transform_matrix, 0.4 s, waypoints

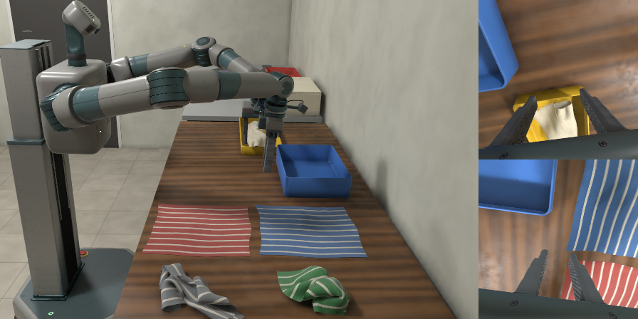R 712 -287 128, -9 0 -100, -1 -100 0, 40. L 703 99 77, 1 29 -96, -100 1 0, 80. Base. Camera 592 -1603 676, 2 93 -37, 100 -1 2
right matrix: 0.996 -0.012 -0.089 0.712 -0.012 -1.000 -0.002 -0.287 -0.089 0.004 -0.996 0.128; gripper: 0.040
left matrix: -0.012 -1.000 0.006 0.703 -0.957 0.014 0.290 0.099 -0.290 -0.002 -0.957 0.077; gripper: 0.080
base: 0.000 0.000 0.000

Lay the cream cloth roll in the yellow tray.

right matrix: 0.996 -0.012 -0.089 0.712 -0.012 -1.000 -0.003 -0.287 -0.089 0.004 -0.996 0.128
left matrix: -0.014 -1.000 0.004 0.724 -0.989 0.014 0.147 0.153 -0.147 -0.002 -0.989 0.076; gripper: 0.073
